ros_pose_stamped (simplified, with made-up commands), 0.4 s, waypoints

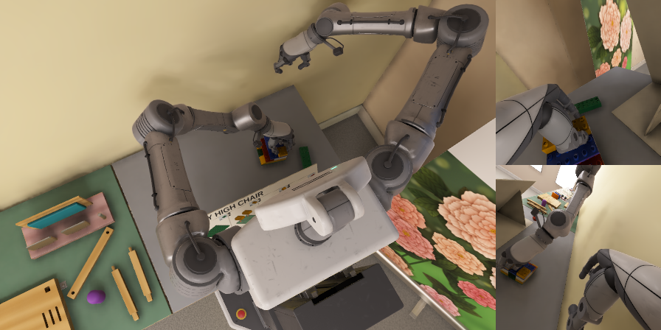R 573 -297 254, -2 2 -100, 25 97 2, 35, tips 14 15 125, 16 86 127, 7 47 80, -11 43 71. L 381 -188 73, -29 3 -96, 20 98 -4, 13, tips 15 -31 134, 17 -72 135, 7 -48 68, -12 -47 60. Base. Camera 16 186 1335, 28 -18 -94, -45 -89 4
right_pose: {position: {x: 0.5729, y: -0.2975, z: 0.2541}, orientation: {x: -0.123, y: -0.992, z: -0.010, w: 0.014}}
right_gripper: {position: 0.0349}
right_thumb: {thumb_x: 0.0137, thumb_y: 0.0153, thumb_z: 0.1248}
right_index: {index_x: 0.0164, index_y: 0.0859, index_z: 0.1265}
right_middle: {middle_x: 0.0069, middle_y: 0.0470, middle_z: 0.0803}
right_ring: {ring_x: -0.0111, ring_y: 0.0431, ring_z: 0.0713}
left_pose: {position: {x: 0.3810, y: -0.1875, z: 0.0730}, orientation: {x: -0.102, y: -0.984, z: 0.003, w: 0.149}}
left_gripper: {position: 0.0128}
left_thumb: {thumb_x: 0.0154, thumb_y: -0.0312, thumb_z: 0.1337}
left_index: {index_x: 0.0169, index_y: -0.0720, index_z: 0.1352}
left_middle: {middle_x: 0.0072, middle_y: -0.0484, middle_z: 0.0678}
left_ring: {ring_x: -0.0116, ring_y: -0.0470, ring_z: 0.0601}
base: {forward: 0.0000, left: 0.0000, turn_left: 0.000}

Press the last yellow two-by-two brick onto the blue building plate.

right_pose: {position: {x: 0.5731, y: -0.2973, z: 0.2542}, orientation: {x: -0.123, y: -0.992, z: -0.010, w: 0.014}}
right_gripper: {position: 0.0348}
right_thumb: {thumb_x: 0.0136, thumb_y: 0.0153, thumb_z: 0.1248}
right_index: {index_x: 0.0157, index_y: 0.0854, index_z: 0.1270}
right_middle: {middle_x: 0.0062, middle_y: 0.0470, middle_z: 0.0805}
right_ring: {ring_x: -0.0111, ring_y: 0.0431, ring_z: 0.0714}
left_pose: {position: {x: 0.3800, y: -0.1865, z: 0.0609}, orientation: {x: -0.102, y: -0.984, z: 0.002, w: 0.149}}
left_gripper: {position: 0.0000}
left_thumb: {thumb_x: 0.0195, thumb_y: -0.0695, thumb_z: 0.1166}
left_index: {index_x: 0.0231, index_y: -0.0340, index_z: 0.1171}
left_middle: {middle_x: 0.0072, middle_y: -0.0479, middle_z: 0.0683}
left_ring: {ring_x: -0.0111, ring_y: -0.0465, ring_z: 0.0600}
base: {forward: 0.0001, left: 0.0001, turn_left: 0.000}
